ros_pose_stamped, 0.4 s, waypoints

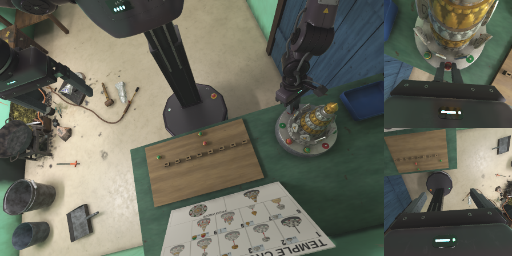R 364 -199 456, 0 0 -100, 0 -100 0, 110. L 415 408 75, 31 12 -94, 36 -93 0, 17. Base. Camera 640 101 778, -35 -10 -93, 23 95 -19
right_pose: {position: {x: 0.3640, y: -0.1986, z: 0.4560}, orientation: {x: 1.000, y: 0.000, z: -0.001, w: 0.001}}
right_gripper: {position: 0.1100}
left_pose: {position: {x: 0.4146, y: 0.4075, z: 0.0749}, orientation: {x: -0.969, y: -0.178, z: -0.168, w: 0.033}}
left_gripper: {position: 0.0167}
base: {forward: 0.0000, left: 0.0000, turn_left: 0.000}

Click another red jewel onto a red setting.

right_pose: {position: {x: 0.3632, y: -0.1991, z: 0.4562}, orientation: {x: 1.000, y: 0.000, z: -0.001, w: 0.001}}
left_pose: {position: {x: 0.4149, y: 0.4067, z: 0.0727}, orientation: {x: -0.969, y: -0.177, z: -0.170, w: 0.033}}
left_gripper: {position: 0.0002}
base: {forward: 0.0001, left: 0.0000, turn_left: 0.000}
